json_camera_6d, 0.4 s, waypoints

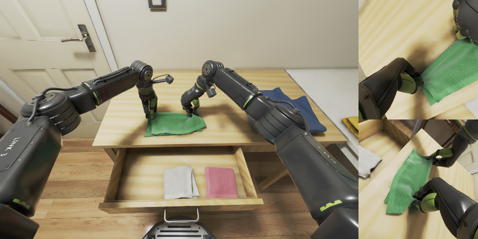R 60 -30 698, 19 67 72, -98 12 15, 0, tips 14 38 124, 23 55 127, 2 49 126, -13 47 122, -28 49 109. L -123 -15 691, -1 96 27, -1 27 -96, 0, tips 15 -36 125, 21 -51 126, 5 -48 126, -13 -47 122, -28 -88 110. Base. Head 0 49. Camera 1346, 0 -66 -75
{"right": {"position": [0.060, -0.030, 0.698], "rotation": [-0.017, 0.732, -0.682, -0.981, 0.120, 0.154], "gripper": 0.000, "thumb": [0.014, 0.038, 0.124], "index": [0.023, 0.055, 0.127], "middle": [0.002, 0.049, 0.126], "ring": [-0.013, 0.047, 0.122], "little": [-0.028, 0.049, 0.109]}, "left": {"position": [-0.123, -0.015, 0.691], "rotation": [1.000, 0.016, -0.008, -0.013, 0.275, -0.961], "gripper": 0.000, "thumb": [0.015, -0.036, 0.125], "index": [0.021, -0.051, 0.126], "middle": [0.005, -0.048, 0.126], "ring": [-0.013, -0.047, 0.122], "little": [-0.028, -0.088, 0.110]}, "base": [0.000, 0.000, 0.000], "head": [0.001, 0.852]}

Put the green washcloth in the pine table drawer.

{"right": {"position": [0.063, -0.031, 0.698], "rotation": [-0.016, 0.732, -0.681, -0.980, 0.123, 0.155], "gripper": 0.000, "thumb": [0.019, 0.071, 0.108], "index": [0.019, 0.032, 0.117], "middle": [0.005, 0.040, 0.121], "ring": [-0.013, 0.049, 0.123], "little": [-0.029, 0.051, 0.110]}, "left": {"position": [-0.125, -0.015, 0.692], "rotation": [1.000, 0.014, -0.010, -0.014, 0.274, -0.962], "gripper": 0.000, "thumb": [0.019, -0.069, 0.108], "index": [0.019, -0.033, 0.117], "middle": [0.005, -0.041, 0.121], "ring": [-0.013, -0.050, 0.122], "little": [-0.028, -0.089, 0.110]}, "base": [0.000, 0.000, 0.000], "head": [0.000, 0.852]}
